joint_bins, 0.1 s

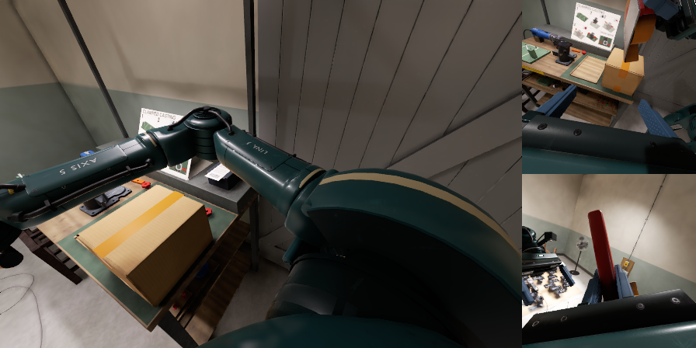R joints 97 12 -95 97 -11 -40 -108, 542 176 484, 67 73 14, 56 -62 55, 22. L joints 79 72 -75 79 -33 68 -75, 526 324 353, 30 -86 -42, -95 -32 -2, 110. Torso joints 503. Base. Head -53 35. Camera 82 -70 608, 49 -65 -58, -80 -60 0

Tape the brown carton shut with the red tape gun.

142 129 118 124 140 150 130 0 129 128 128 128 128 129 129 255 126 128 128 128 128 128
